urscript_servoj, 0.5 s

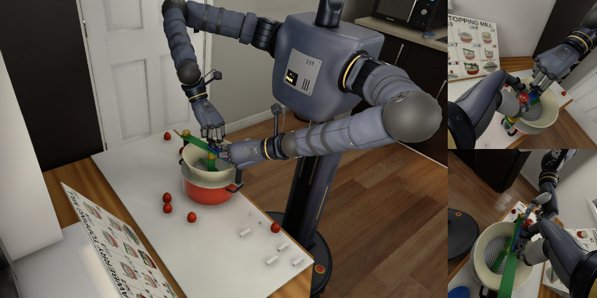R joints 104 44 -117 118 114 -38 -38, 401 -70 214, 0 0 -100, -9 100 0, 16, tips 15 31 124, 24 61 125, 6 64 126, -10 40 59, -21 40 54. L joints 110 39 -144 134 150 30 6, 392 8 224, -18 -78 -60, -98 22 0, 20, tips 15 -28 124, 24 -61 126, 6 -64 125, -10 -43 56, -22 -42 51. Torso joints 780. Camera 925 634 827, -51 -62 -59, -80 59 6
servoj([1.8171, 0.7710, -2.0394, 2.0637, 1.9895, -0.6675, -0.6599]) # right
rq_move(212) # right
set_thumb([0.015, 0.031, 0.124]) # right
set_index([0.024, 0.061, 0.125]) # right
set_middle([0.006, 0.064, 0.126]) # right
set_ring([-0.010, 0.040, 0.059]) # right
set_little([-0.021, 0.040, 0.054]) # right
servoj([1.9163, 0.6886, -2.5177, 2.3304, 2.6182, 0.5257, 0.1129]) # left
rq_move(203) # left
set_thumb([0.015, -0.028, 0.124]) # left
set_index([0.024, -0.061, 0.126]) # left
set_middle([0.006, -0.064, 0.125]) # left
set_ring([-0.010, -0.043, 0.056]) # left
set_little([-0.022, -0.042, 0.051]) # left
set_torso([0.780])

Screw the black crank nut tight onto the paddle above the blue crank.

servoj([1.9572, 0.7757, -2.2030, 2.2589, 1.2575, -0.5153, 0.4705]) # right
rq_move(251) # right
set_thumb([0.017, 0.044, 0.120]) # right
set_index([0.022, 0.054, 0.123]) # right
set_middle([0.006, 0.055, 0.122]) # right
set_ring([-0.011, 0.042, 0.056]) # right
set_little([-0.022, 0.042, 0.051]) # right
servoj([1.9206, 0.6863, -2.5185, 2.3317, 2.6225, 0.5249, 0.1124]) # left
rq_move(243) # left
set_thumb([0.015, -0.038, 0.122]) # left
set_index([0.023, -0.054, 0.124]) # left
set_middle([0.006, -0.061, 0.124]) # left
set_ring([-0.010, -0.043, 0.057]) # left
